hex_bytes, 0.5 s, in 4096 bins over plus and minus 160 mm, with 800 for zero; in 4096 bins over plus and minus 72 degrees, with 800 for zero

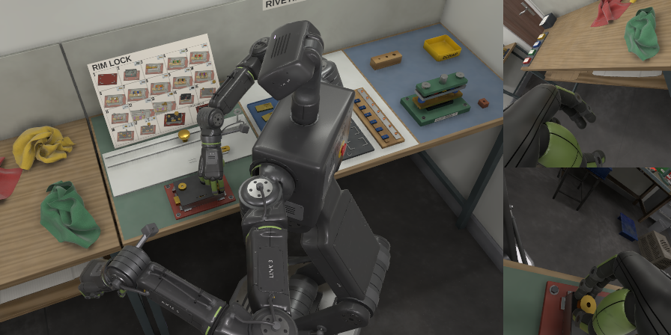R -132 1296 1026, 1 100 0, -1 0 -100, 14, tips 16 32 123, 24 57 125, 7 64 126, -9 41 57, -21 40 52. L -341 1068 554, 0 100 1, 92 0 -39, 36, tips 15 -21 125, 24 -72 126, 6 -72 126, -10 -40 66, -22 -39 60. Base. Camera 2169, -2 76 65, 100 2 0

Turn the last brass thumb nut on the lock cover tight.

809820808807800DFDFFB8017F380D8008008008008008007FA8247EA7FC80C7F67FB7FE8038008008009EB800800800800800800800800800800800800800800800802803801
